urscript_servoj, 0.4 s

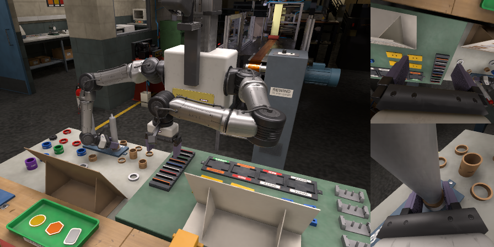R joints 42 77 -119 80 132 -74 10, 59 -519 60, -69 57 -44, 64 77 0, 44. L joints 87 25 -83 111 89 -96 86, 446 44 388, 0 0 -100, 0 -100 0, 94. Torso joints 466. Base. Camera 1111 426 865, -82 -37 -44, -42 91 2
servoj([0.7257, 1.3483, -2.0740, 1.3932, 2.3100, -1.2900, 0.1681]) # right
rq_move(135) # right
servoj([1.5131, 0.4376, -1.4542, 1.9406, 1.5553, -1.6741, 1.4999]) # left
rq_move(0) # left
set_torso([0.466])
set_base([0.000, 0.000, 0.0000])

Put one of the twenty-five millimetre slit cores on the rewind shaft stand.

servoj([0.7154, 1.3375, -2.0720, 1.3788, 2.3163, -1.2876, 0.1594]) # right
rq_move(81) # right
